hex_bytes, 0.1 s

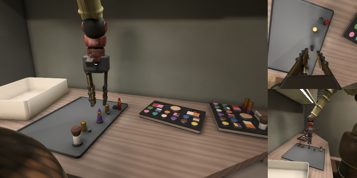R -136 245 595, 1 100 0, 100 -1 1, 31. Base. Camera 350, 1 31 95, 100 -2 0

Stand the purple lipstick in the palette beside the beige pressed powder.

8047FA809800800800C34800800800
